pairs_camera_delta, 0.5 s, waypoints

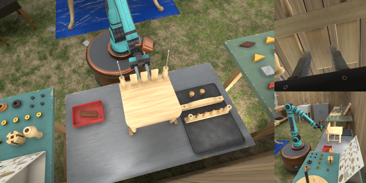R 34 -83 850, 22 86 -47, 97 -22 5, 43. Base. Camera 970, -6 -46 -88

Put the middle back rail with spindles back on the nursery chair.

position x=+1 y=-86 z=-153 rotation rx=-1.1 ry=-5.2 rz=-1.4 | base forward=+0 left=+0 turn_left=+0.0
